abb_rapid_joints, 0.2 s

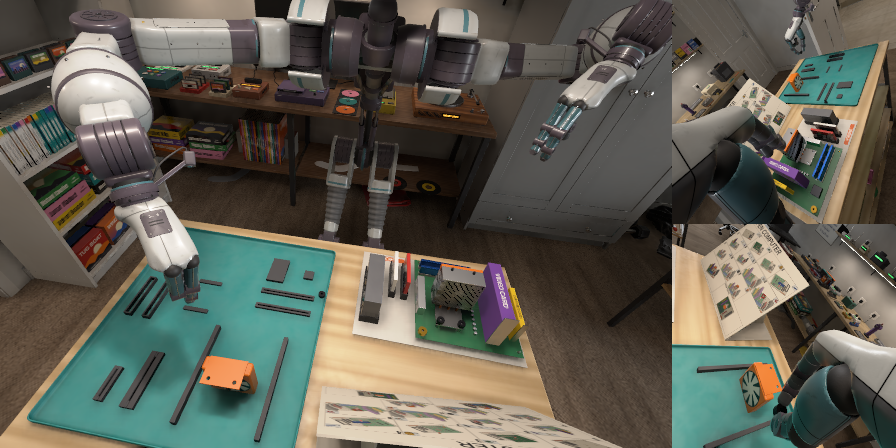R joints 118 62 -100 102 91 -46 -7, 759 -270 216, 8 -4 -100, 69 72 2, 2, tips 21 42 153, 24 74 155, 8 55 82. L joints 121 119 -71 139 119 -74 -17, 331 429 385, 0 0 -100, -77 64 0, 119, tips 21 12 152, 34 -127 155, 9 -129 155. Torso joints 478. Base. Camera 1056 16 694, -74 -7 -67, -15 99 7
T_ROB_R: MoveAbsJ [118.1,61.5,-99.7,102.1,91.0,-45.8,-7.5], vmax, fine, tool0;
T_ROB_R: g_MoveTo 2.1;
T_ROB_R: Set_thumb [21.5,42.3,153.1];
T_ROB_R: Set_index [23.8,74.5,154.6];
T_ROB_R: Set_middle [8.5,55.0,81.9];
T_ROB_L: MoveAbsJ [120.7,118.6,-70.8,138.8,118.5,-73.9,-16.9], vmax, fine, tool0;
T_ROB_L: g_MoveTo 119.0;
T_ROB_L: Set_thumb [21.0,12.1,152.4];
T_ROB_L: Set_index [33.8,-126.7,154.7];
T_ROB_L: Set_middle [8.6,-128.5,154.6];
Set_torso [478.3];
Set_base [0.0,0.0,0.0];

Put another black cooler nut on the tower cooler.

T_ROB_R: MoveAbsJ [117.8,59.3,-99.3,105.2,92.2,-45.8,-9.2], vmax, fine, tool0;
T_ROB_R: g_MoveTo 0.5;
T_ROB_R: Set_thumb [22.8,47.7,151.9];
T_ROB_R: Set_index [24.5,69.1,153.0];
T_ROB_R: Set_middle [8.5,55.0,81.7];
T_ROB_L: MoveAbsJ [120.7,118.6,-70.8,138.8,118.5,-73.8,-17.0], vmax, fine, tool0;
T_ROB_L: Set_thumb [22.0,12.5,152.8];
T_ROB_L: Set_index [33.9,-128.3,154.8];
T_ROB_L: Set_middle [8.6,-129.1,154.6];
Set_base [-0.1,0.0,0.0];
